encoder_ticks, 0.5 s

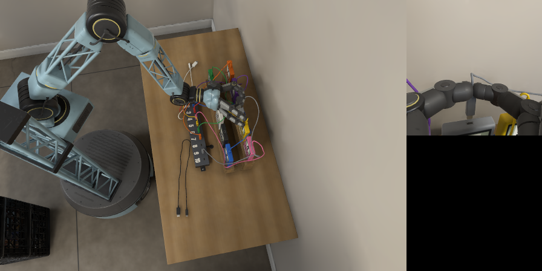R joints 49 44 -12 119 14 -70 91, 432 -742 285, 32 -95 0, -95 -32 4, 0, tips 0 -13 158, 30 111 168, 0 6 160, -30 111 168. Torso joints 513. Base. Camera -185 -818 1420, 32 14 -94, 39 -92 0
2608,2545,1911,3400,2209,1246,3085,0,0,-13,158,30,111,168,0,6,160,-30,111,168,513,0,0,2048

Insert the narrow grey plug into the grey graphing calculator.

2611,2558,1911,3398,2207,1231,3090,0,0,-11,157,30,117,163,0,3,158,-30,111,167,513,0,0,2048
